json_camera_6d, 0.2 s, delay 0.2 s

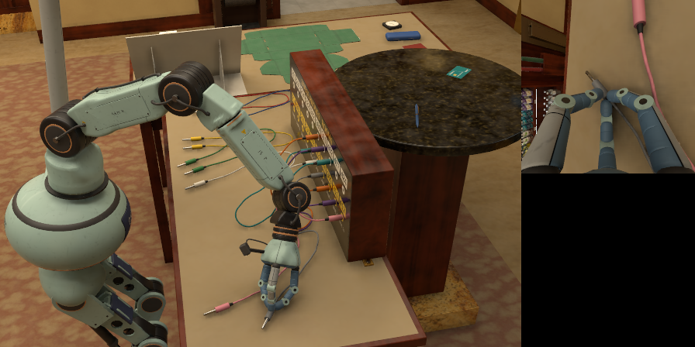R 30 302 1417, -17 98 -8, 25 12 96, 7, tips 0 -17 147, 8 2 145, -8 2 144. Base. Camera 1085, -4 -81 -58
{"arm": {"position": [0.030, 0.302, 1.417], "rotation": [-0.953, -0.141, 0.270, 0.255, 0.119, 0.960], "gripper": 0.007, "thumb": [0.000, -0.017, 0.147], "index": [0.008, 0.002, 0.145], "middle": [-0.008, 0.002, 0.144]}, "base": [0.000, 0.000, 0.000]}

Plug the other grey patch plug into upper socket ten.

{"arm": {"position": [0.024, 0.264, 1.393], "rotation": [-0.912, -0.216, 0.350, 0.343, 0.067, 0.937], "gripper": 0.000, "thumb": [0.000, -0.014, 0.146], "index": [-0.005, -0.001, 0.137], "middle": [0.005, 0.000, 0.137]}, "base": [0.000, 0.000, 0.000]}
